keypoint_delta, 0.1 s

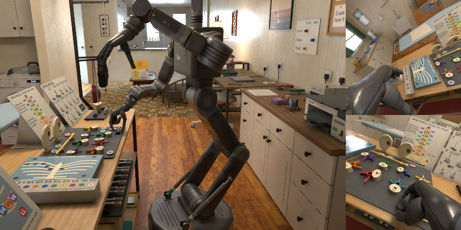R -313 494 1499, 1 94 -34, -100 0 -4, 22, tips 15 21 124, 16 73 125, 6 44 74, -10 40 66, -22 40 59. L -207 112 1071, 0 100 -1, 95 0 31, 96, tips 15 12 123, 21 -106 124, 4 -106 125, -13 -107 122, -28 -104 102. Base. Camera 1297, 0 27 96, 100 2 0

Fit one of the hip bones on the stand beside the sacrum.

R500500500524500501477500499t500481502i502518502m498514535r500500500l500500499 L500500500 B500500500
